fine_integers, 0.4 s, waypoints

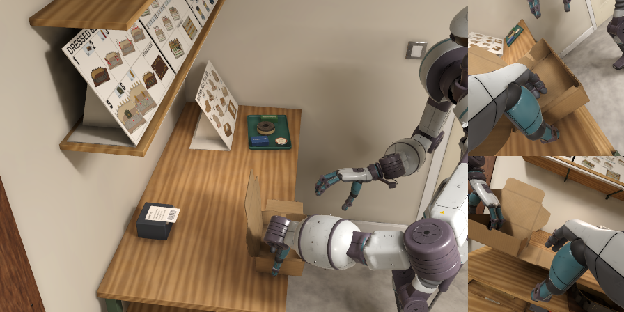R 411 -10 922, 52 19 -83, 85 -8 52, 100, tips 22 -2 153, 30 118 155, 6 119 154. L 627 278 881, 14 3 -99, 10 99 4, 84, tips 21 -6 153, 30 -110 155, 5 -110 154. Base. Camera 699 1495 2149, 5 -82 -57, -100 -5 0
41087,-972,92245,20042,19543,7784,10031,2151,-232,15340,2994,11822,15462,580,11857,15438,62689,27805,88078,1542,29971,515,8396,2121,-581,15304,2954,-11048,15465,531,-10986,15433,0,0,0

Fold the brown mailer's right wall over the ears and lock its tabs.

41980,-2223,86883,18480,17373,7768,10020,2146,-277,15326,2992,11846,15462,587,11807,15440,62484,27498,87618,1411,29979,524,8427,2125,-627,15305,2954,-11081,15463,534,-10966,15440,0,6,3
